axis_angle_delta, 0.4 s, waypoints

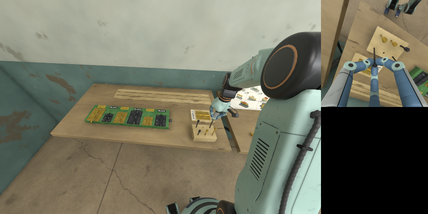R 414 -212 998, 0 0 -100, 30 95 0, 7, tips 0 -10 146, 10 6 146, -11 6 146. Base. Head -12 46. Camera 51 194 1538, 68 -14 -72, -20 -98 0

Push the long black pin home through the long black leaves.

position: 0.0 0.0 2.3; gripper: 0.0; thumb: 0.0 1.4 -0.7; index: -1.8 -1.1 -1.2; middle: 1.7 -1.0 -1.1
base: 0.0 0.0 0.0
head: 0.1 -0.1
